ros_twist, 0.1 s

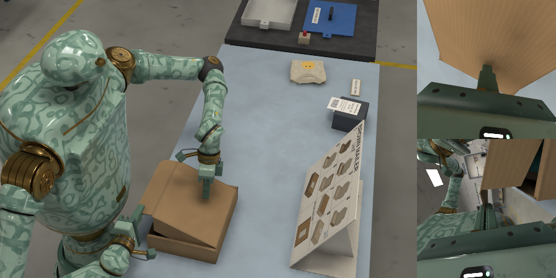R 225 -27 142, -4 100 0, 7 1 -100, 2. L 382 110 121, 1 -26 -97, -22 94 -26, 0. Base. Camera 775 -978 1366, -25 71 -66, 95 32 -1

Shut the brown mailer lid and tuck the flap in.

right_twist: {linear: {x: 0.000, y: 0.000, z: 0.000}, angular: {x: 0.00, y: 0.00, z: 0.00}}
right_gripper: {position: 0.000}
left_twist: {linear: {x: 0.003, y: -0.002, z: -0.024}, angular: {x: 0.00, y: 0.00, z: 0.00}}
left_gripper: {position: 0.000}
cmd_vel: {linear: {x: 0.000, y: 0.000}, angular: {z: 0.00}}
